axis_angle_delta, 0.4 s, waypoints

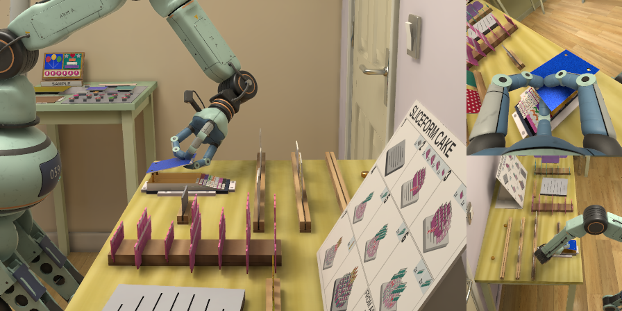R 423 -210 67, -43 -76 -48, -38 64 -66, 2, tips 0 -10 133, 9 3 133, -7 4 143. Base. Camera 602 -1570 463, -5 96 -27, 100 5 -2

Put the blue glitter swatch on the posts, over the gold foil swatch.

position: 0.1 0.0 -0.9; rotation: 0.24 -0.86 0.44 0.1; gripper: 0.0; thumb: 0.0 0.0 0.0; index: -0.1 0.1 0.0; middle: 0.7 -0.4 -0.4
base: 0.0 0.0 0.0
